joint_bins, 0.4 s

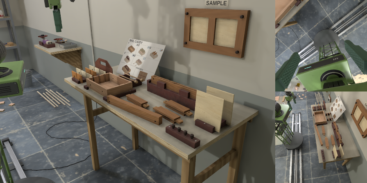R joints 8 0 147 0 34 -1, 391 -45 468, 0 0 -100, -12 -99 0, 104. Torso joints 816. Base. Camera 327 -1243 609, 32 86 -39, 93 -36 -3

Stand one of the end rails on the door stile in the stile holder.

128 128 128 128 128 128 255 128 132 115 97
